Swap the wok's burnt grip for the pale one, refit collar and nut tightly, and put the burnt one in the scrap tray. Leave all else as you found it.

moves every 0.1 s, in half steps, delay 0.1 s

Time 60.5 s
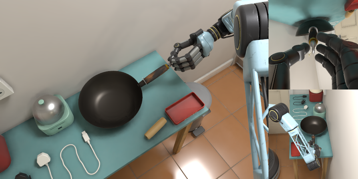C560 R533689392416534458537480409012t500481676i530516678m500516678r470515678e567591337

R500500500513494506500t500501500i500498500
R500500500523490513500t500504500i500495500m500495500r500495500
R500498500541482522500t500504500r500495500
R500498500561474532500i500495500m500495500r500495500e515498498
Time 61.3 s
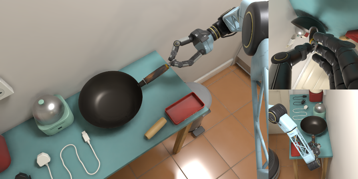C560 R533689392416534457555555437002t500485676i530508678m500511679r470508678e574590336

R500498500574470538500t500506497i500499499m500497498r500499499
R501498498574470538500t500507497r500498499e522496496
R502498499574470538500m500496498
R502498499574470538500m500495498
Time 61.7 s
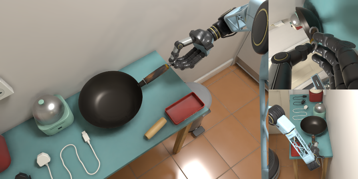C560 R533689392416534458542590489001t500488675i530507677m500512678r470507677e579589336

R502498499574470538500r500499500
R502500499574470538500i500499500m500494498r500499500
R502500499574470538500
R502500501574470538500r500499500
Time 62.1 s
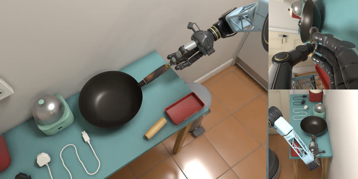C560 R533689392416534458513588545000t500489674i530507677m500512678r470506677e586589335

R500500500574470538500
R501498498576468539500e526502495
R502500499578468539500
R502500499578468539500t500503499r500499500
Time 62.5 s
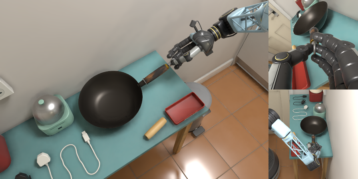C560 R533689392416534458478550584000t500490674i530506677m500509678r470505677e592590334

R502500501576470539500i500499500
R509498505554478528500
R519494507526490512500
R524490511506498502500m500497499
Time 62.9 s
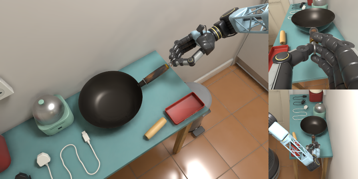C560 R534689392416534458458510590000t500491673i530506677m500508677r470505677e598592333

R524488511t500500501
R516494509i500501500m500499500r500501500
hold
Rt500499501r500501501
